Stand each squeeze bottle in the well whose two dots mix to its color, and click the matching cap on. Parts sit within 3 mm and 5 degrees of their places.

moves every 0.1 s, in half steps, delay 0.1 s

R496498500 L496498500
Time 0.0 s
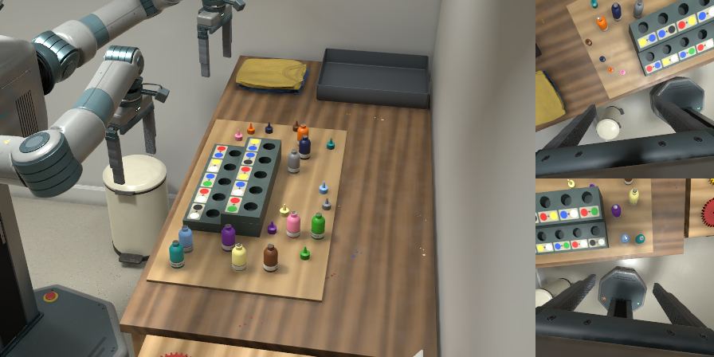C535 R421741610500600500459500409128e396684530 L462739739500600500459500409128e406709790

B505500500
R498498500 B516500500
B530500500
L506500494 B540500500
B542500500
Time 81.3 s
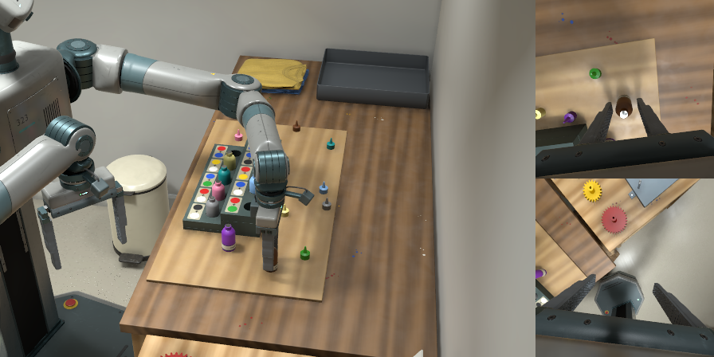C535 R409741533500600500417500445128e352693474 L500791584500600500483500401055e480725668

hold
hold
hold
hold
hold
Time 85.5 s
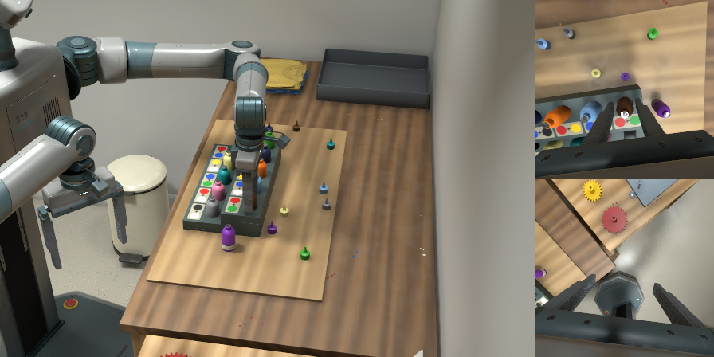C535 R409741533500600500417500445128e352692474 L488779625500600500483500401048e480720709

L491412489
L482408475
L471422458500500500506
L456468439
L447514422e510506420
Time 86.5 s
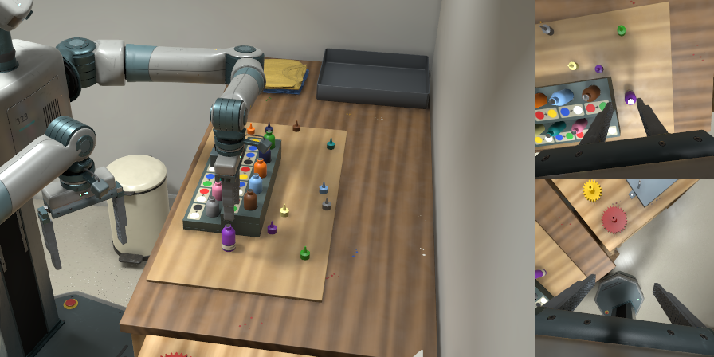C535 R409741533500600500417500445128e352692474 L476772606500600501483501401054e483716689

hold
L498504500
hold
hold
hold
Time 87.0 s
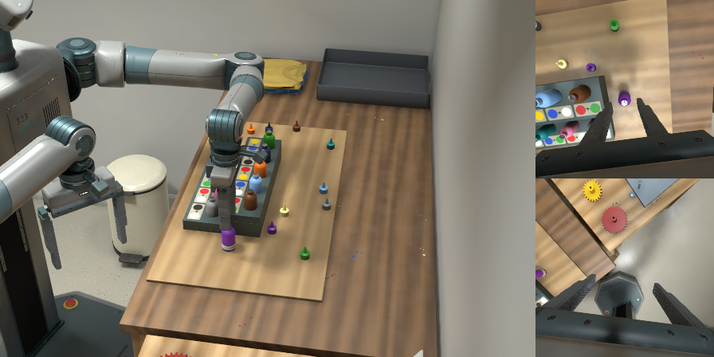C535 R409741533500600500417500445128e352692474 L474776603500600500483500401054e483718687

L498510502
L498526502
L498554502
L498574502
L500574502
L500558502
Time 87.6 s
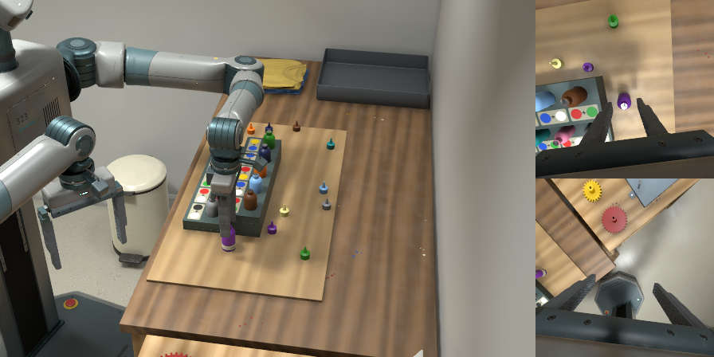C535 R409741533500600500417500445128e352692474 L474783603500600500483500401054e482723687

L498534502
hold
hold
L498500502500500500477
L500498502
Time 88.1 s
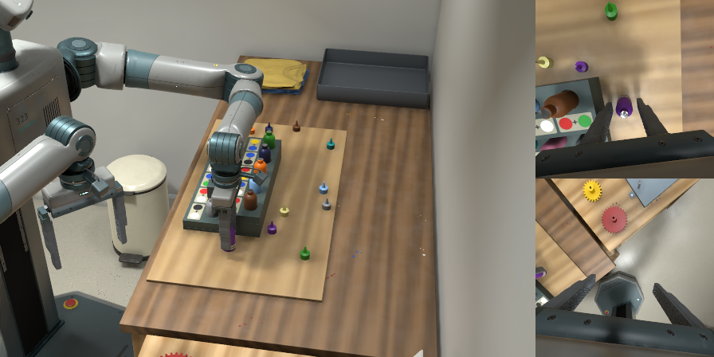C535 R409741533500600500417500445128e352692474 L474791603500600500483500401054e482727688

hold
hold
hold
hold
L498486502
L498470504
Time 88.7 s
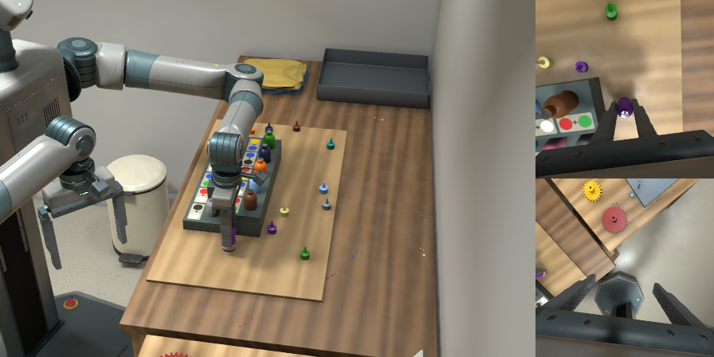C535 R409741533500600500417500445128e352692474 L474791603500600500483500401033e482727688

L499438510
L500412522
L499392546
L499386570e502436560
L499398598e496442586
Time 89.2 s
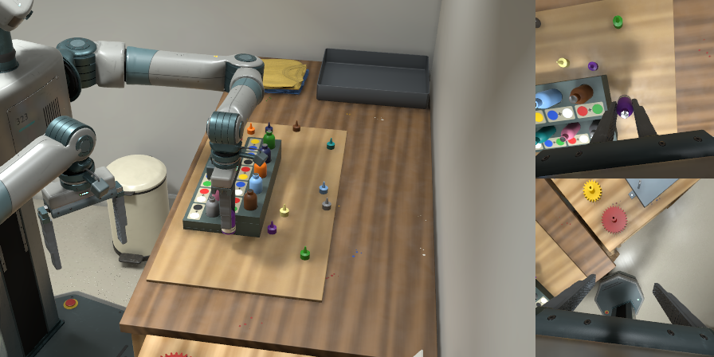C535 R409741533500600500417500445128e352692474 L474777607500600500483500401033e482721690

L502416616500500500500e490450608
L500440632
L500458640
L500472644
L500486646
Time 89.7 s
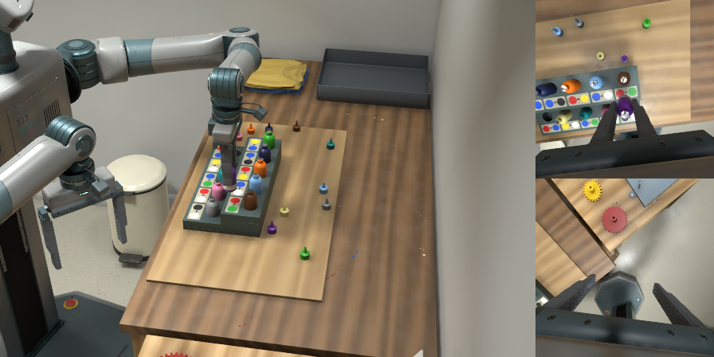C535 R409741533500600500417500445128e352693474 L475762631500600500483500401033e480712712

L499496648
L499502648
L499506648e424500637
L499508648
L500512646
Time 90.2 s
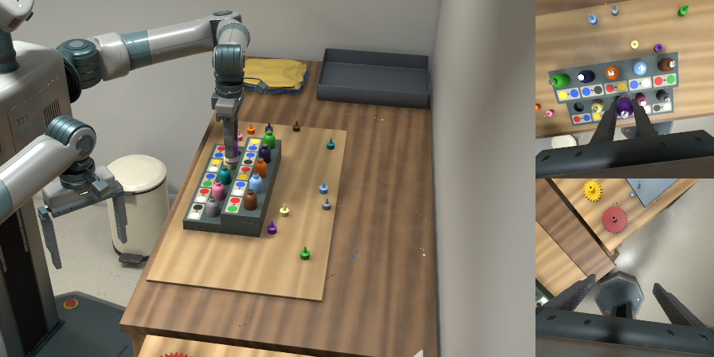C535 R409741533500600500417500445128e352693474 L475762661500600499483499401033e468712741

L500518646
L500528642
L500540636
L498558618
L499570594
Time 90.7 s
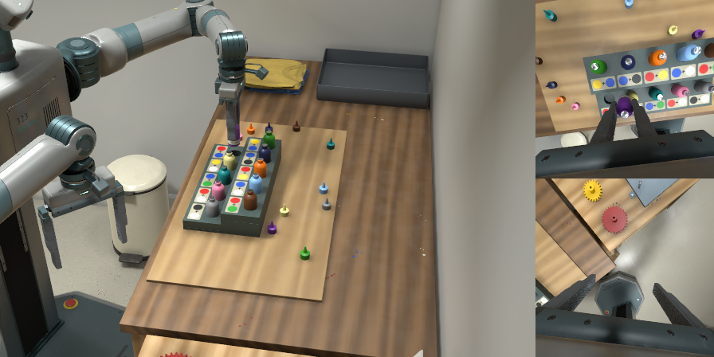C535 R409741534500600500417500445128e352693474 L476768689500600499483499401033e447712766

L498568560
L500554532
L499532512
L498514504
hold
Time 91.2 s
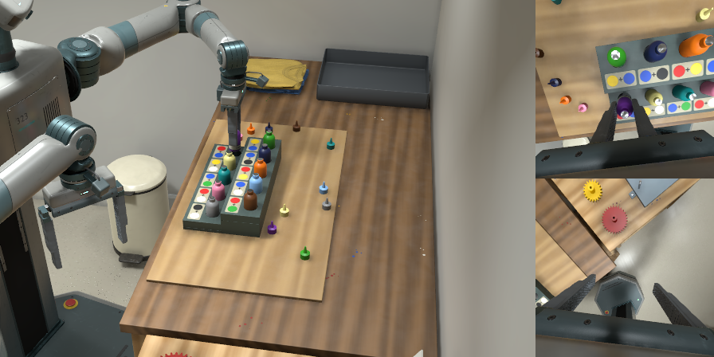C535 R409741534500600500417500445128e352693474 L476779700500600500483500401033e436713775

hold
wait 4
L496498498
hold
hold
hold
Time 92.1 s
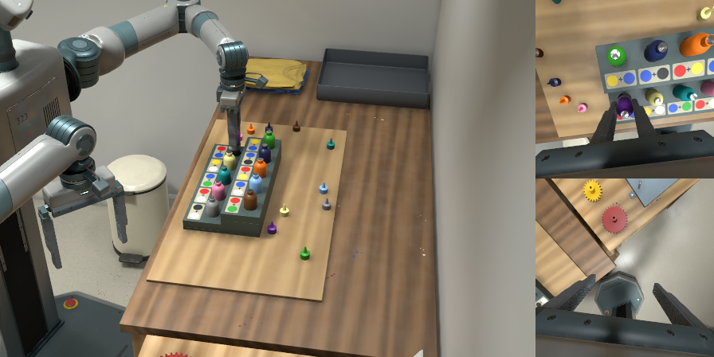C535 R409741534500600500417500445128e352693474 L476780699500600500483500401033e436713775

L498506500
L500518500
L500532500
L498538500
L498536500
L498530500
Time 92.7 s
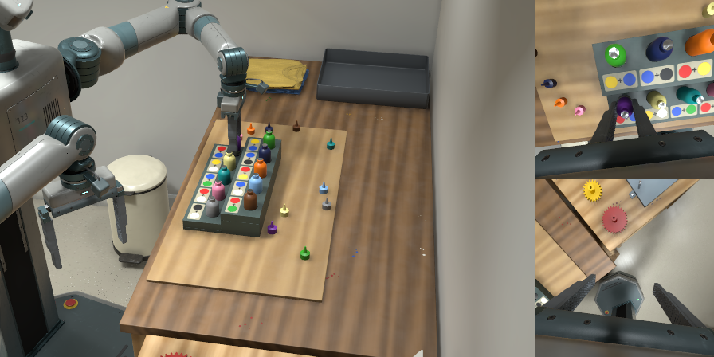C535 R409741534500600500417500445128e352693474 L476785699500600500483500401033e436714775

L498518500
L498510500500500498515
L498502500
hold
hold
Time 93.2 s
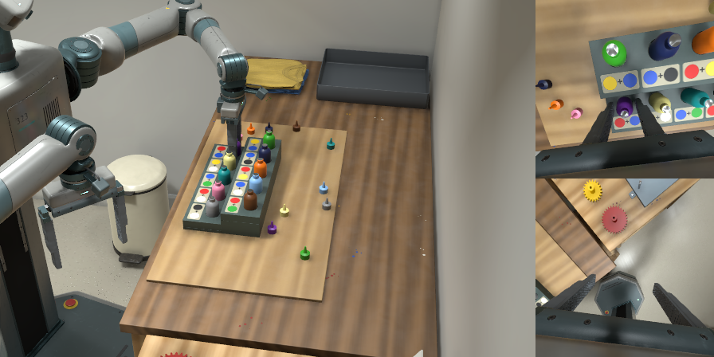C535 R409741534500600500417500445128e352693474 L476788700500600500483500401048e436715775

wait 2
L498486500
L498470500
L498440500
L502420504
L517420519
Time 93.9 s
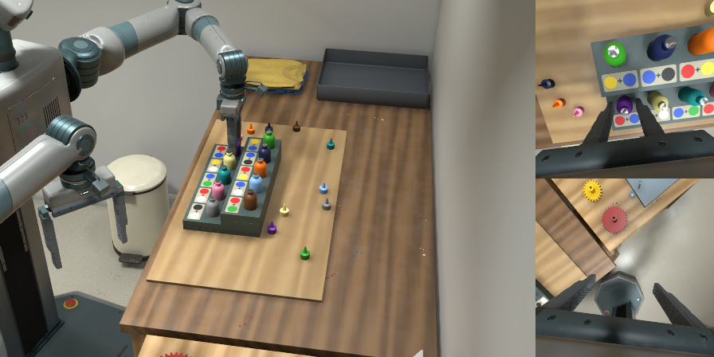C535 R409741534500600500417500445128e352693474 L476785700500600500483500401048e436714775

L537438539500500500496
L564468563
L582496582500500502491
L594514593
L597524599500500500494
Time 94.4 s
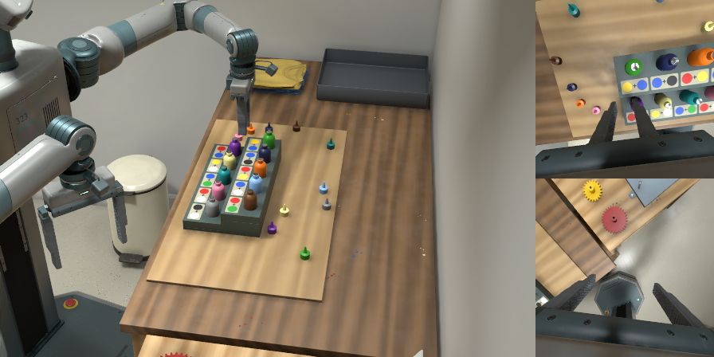C535 R409741534500600500417500445128e352693474 L484774708500600500483500401035e434712776

L599528601
L599530601
L599532599e521504489
L599532599e530506480
L595528595e534508476
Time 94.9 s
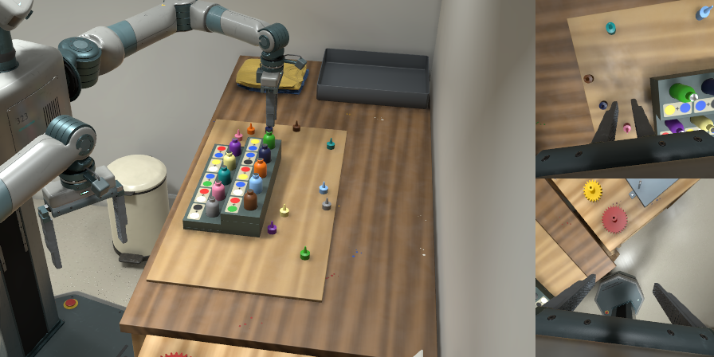C535 R409741534500600500417500445128e352693474 L506780729499600499483499401029e435713775

L586526586e536510475
L567520567
L547514547
L526506526
hold
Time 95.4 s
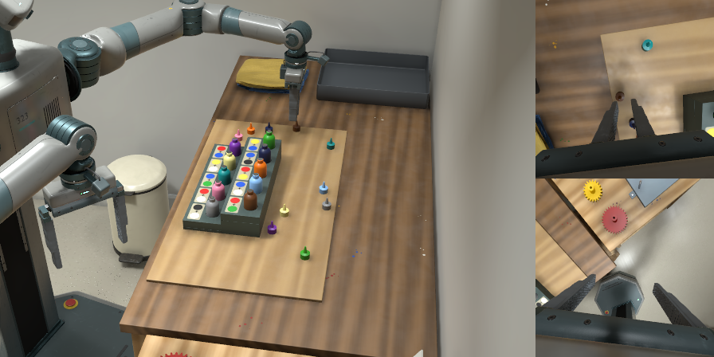C535 R409741534500600500417500445128e352693474 L521785744499600499483499401029e440714772

hold
hold
hold
L498504500
L498512500
L498528500
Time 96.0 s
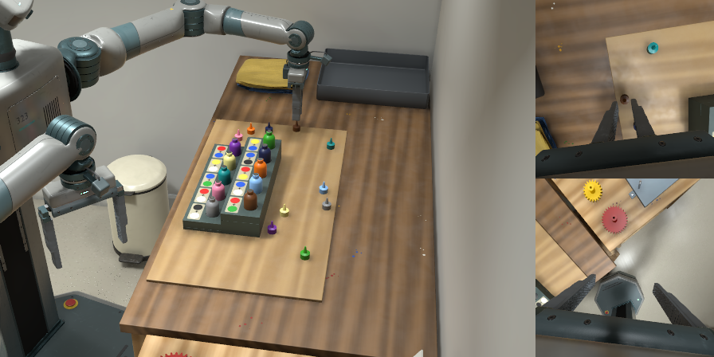C535 R409741534500600500417500445128e352693474 L522786745500600500483500401029e441715771

L498538498
L498538498
L498528498
L498516500
hold
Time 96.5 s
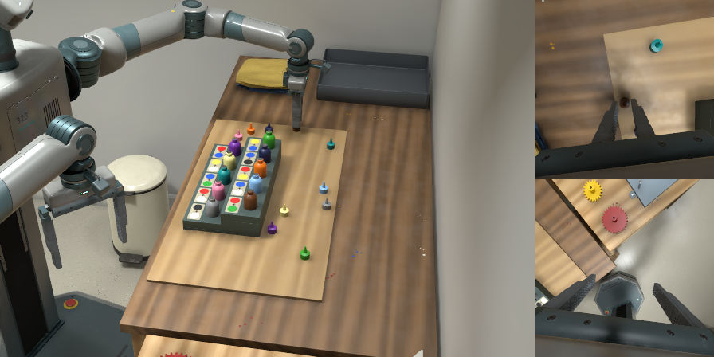C535 R409741534500600500417500445128e352693474 L523792745500600500483500401029e442716771

hold
L498498500500500500479
hold
hold
hold
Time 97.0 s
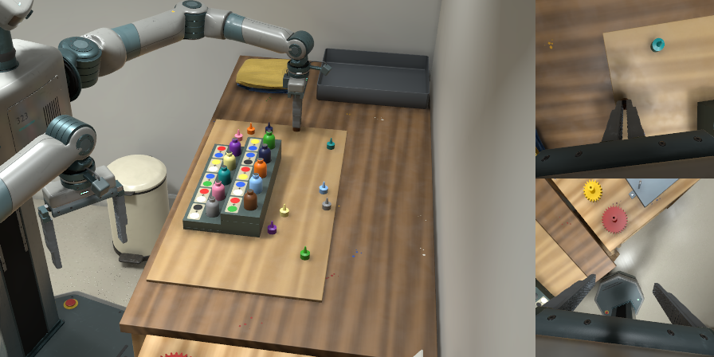C535 R409741534500600500417500445128e352693474 L523793745500600500483500401009e442717771

L498498498500500498497
hold
hold
L496498500500500500500
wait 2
L498486498
L496470496
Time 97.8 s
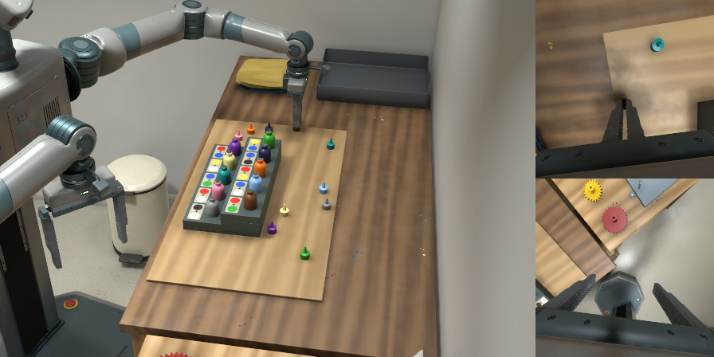C535 R409741534500600500417500445128e352693474 L523793745500600500483500401008e441717771

L495438488
L492412475
L485394453
L479392432
L473402408
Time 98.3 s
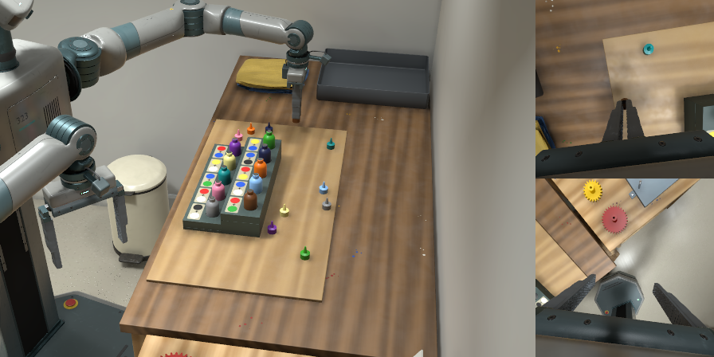C535 R409741534500600500417500445128e352693474 L522782742500600500483500401008e441714771

L466416391e528484480
L463432379e536486473
L461446371
L459460367
L458468365
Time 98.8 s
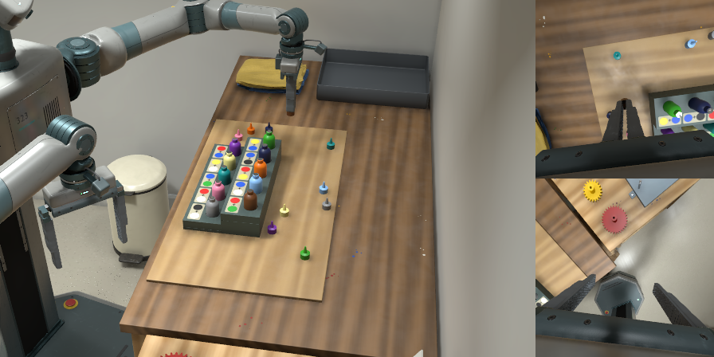C535 R409741534500600500417500445128e352693474 L516766721501600500483500401008e445711768

L458476365
L458482363
L458488361e561500434
L458492361e561500428
L458496361e562496424
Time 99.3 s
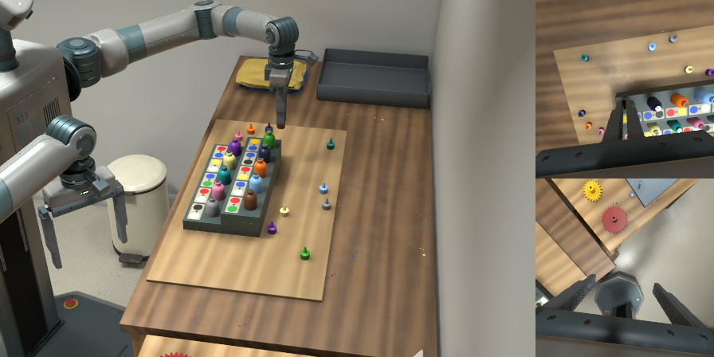C535 R409741534500600500417500445128e352693474 L507761691500600500483500401008e458711755

L456498360
L456498360
L456498360
L458498361
L458498361
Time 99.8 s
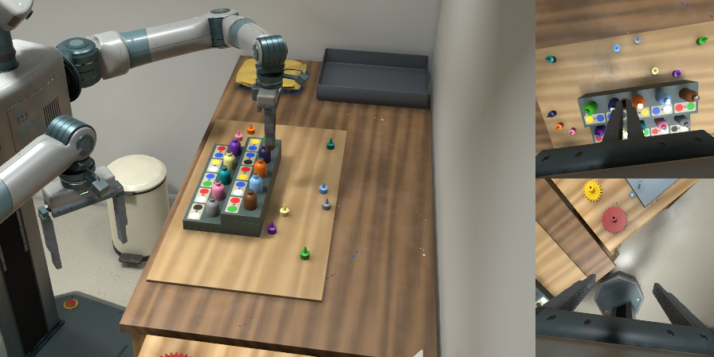C535 R409741534500600500417500445128e352693474 L500761665500600500483500401008e467711742

L458498361
L458498363e549494381
L461498371e538492384
L464498383e534492392
L470498410e522502411
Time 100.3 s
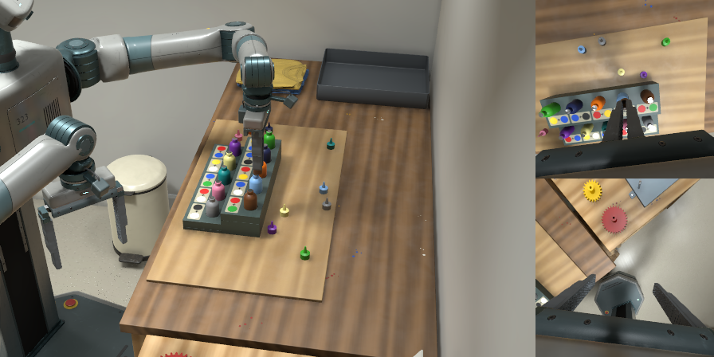C535 R409741533500600500417500445128e352693474 L492761637500600500483500401008e478711719

L479498436e514506439
L488498465e509502465
hold
hold
hold
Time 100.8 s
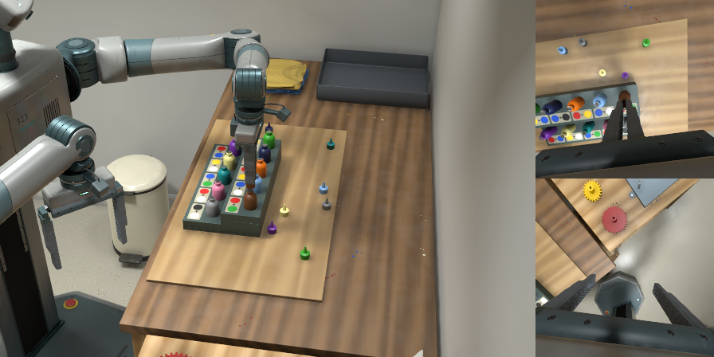C535 R409741533500600500417500445128e352693474 L488761624500600500483500401008e481711707

L498498502
hold
hold
hold
L498498504
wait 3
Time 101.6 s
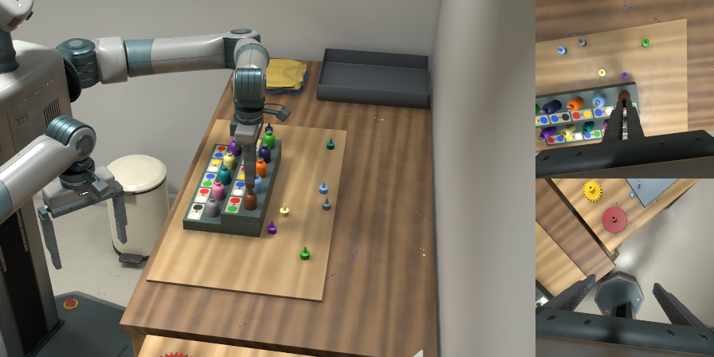C535 R409741533500600500417500445128e352693474 L488761624500600500483500401008e481711707

hold
L500508504
L500516504
L498526504
L498528504
L498528502
L500524502
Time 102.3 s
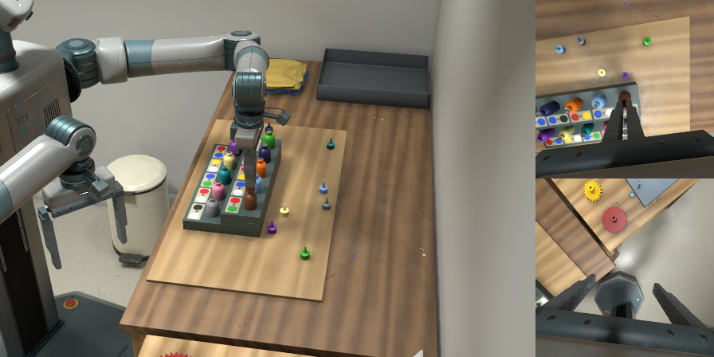C535 R409741533500600500417500445128e352693474 L488765625500600500483500401008e481713708

L498522500
L498520502
L498522502
hold
hold
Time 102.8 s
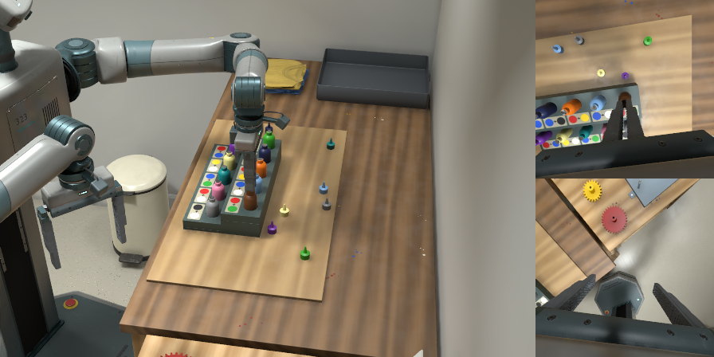C535 R408741533500600500417500445128e352693474 L488767625501600499483500401008e481714708

hold
hold
L498510502
L498500502502500502514
L498498502
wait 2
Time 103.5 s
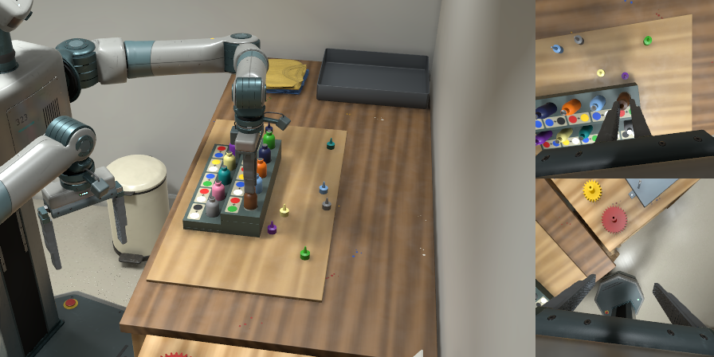C535 R409741533500600500417500445128e352693474 L488767624500600500483500401022e481714708

L498498504
L498490504
L500478504
L508458507
Re504502500 L517448511498500500503e500462506
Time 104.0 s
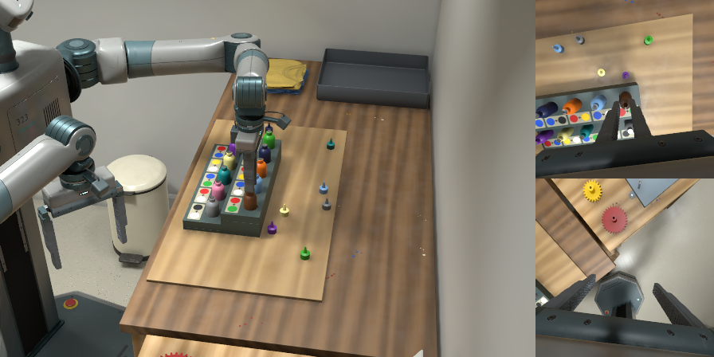C535 R409741533500600500417500445128e352693474 L488766625500600500483500401022e481714708

L536460523e497468514
L554486534500500500504e494480526
L569526545
L577556550
L575580547
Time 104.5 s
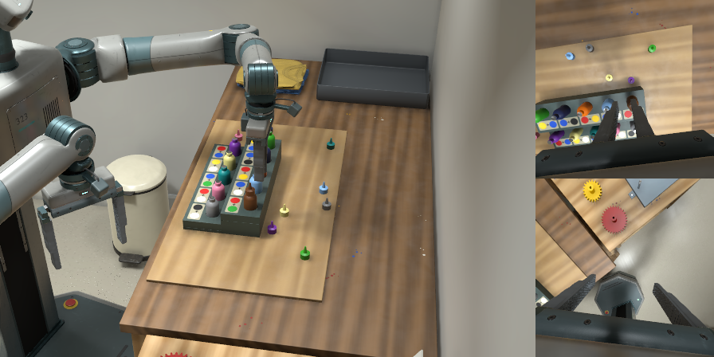C535 R409741533500600500417500445128e352693474 L496761629500600500483500401028e480709711

L567594543
L550598534
L534592525
L519574515
L509552509
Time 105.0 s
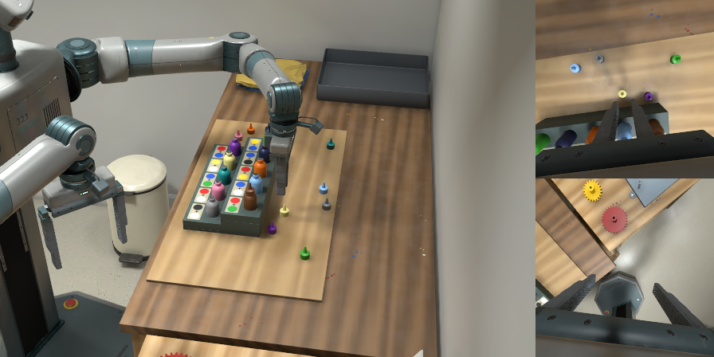C535 R409741533500600500417500445128e352693474 L508778637499600500483500401028e478718716

L504528504
L500512502
hold
L498500500
L498498500
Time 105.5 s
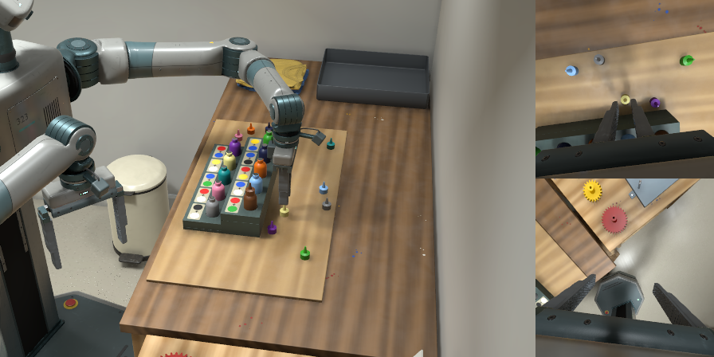C535 R409741533500600500417500445128e352693474 L510785638500600500483500401028e478721717

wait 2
L498504500
L498514500
L500528500
L500540500
L500538500
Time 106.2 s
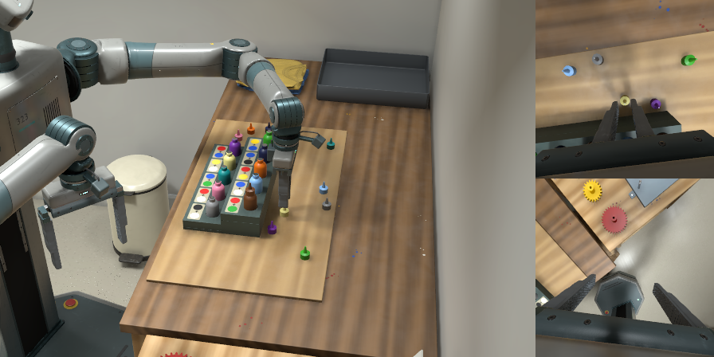C535 R409741533500600500417500445128e352693474 L510788638500600500483500401028e478723717

L498530500
L498516500
hold
hold
L498498502500500498480
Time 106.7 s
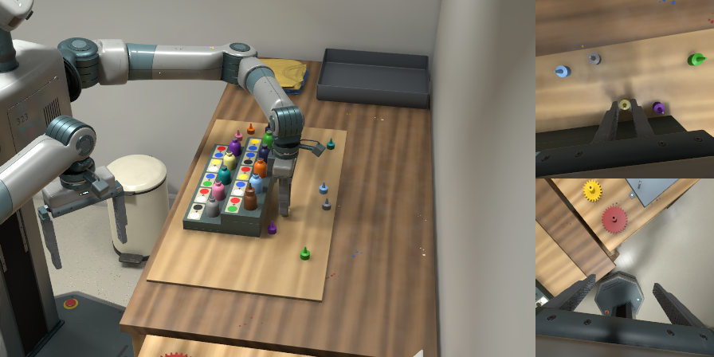C535 R409741533500600500417500445128e352693474 L510793638500600500483500401028e478725716

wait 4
L498500500500500500497
hold
hold
hold
L498486502e502488498
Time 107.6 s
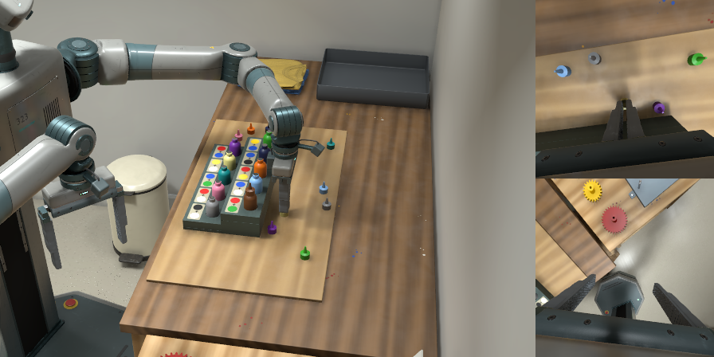C535 R409741533500600500417500445128e352693474 L510793638500600500483500401008e478725716

L498470502
L496438506
L489410511
L480386523
L467376536
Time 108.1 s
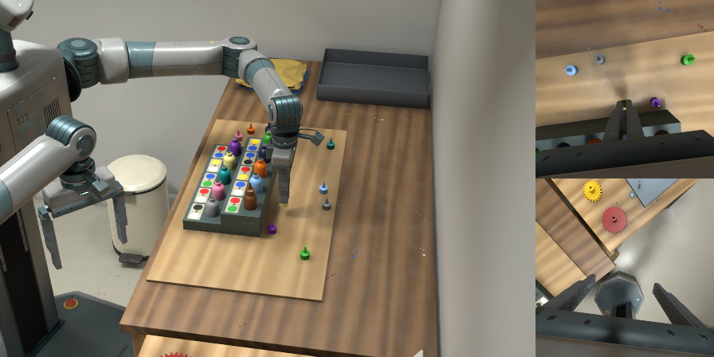C535 R409741533500600500417500445128e352693474 L509784639501600500483500401008e478721717

L452384555
L439398572e477450569
L426422587500500502500
L417444598
L408466606
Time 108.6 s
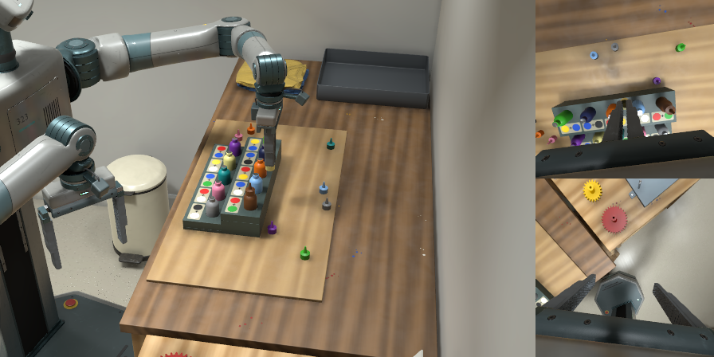C535 R409741533500600500417500445128e352693474 L499763651501600500483500401008e474711729

L406484612
L404498611
L406510610
L413528598
L426544583
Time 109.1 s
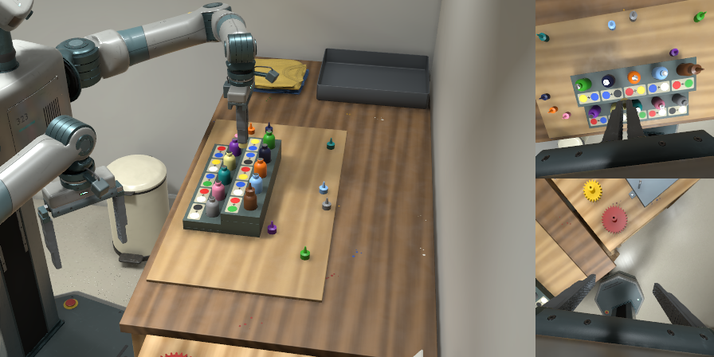C535 R409741534500600500417500445128e352693474 L481761673501600500483500401008e461710751

L448550556
L469544534
L487528513
L494514506
hold
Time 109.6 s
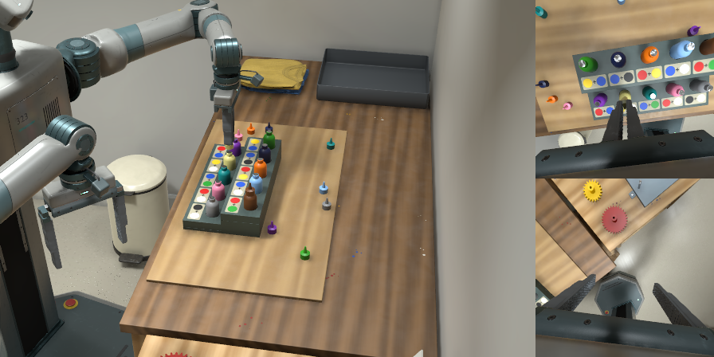C535 R409741534500600500417500445128e352693474 L473769682500600500483500401008e450713763

hold
L498498500
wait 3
L498498498
hold
L498498498
hold
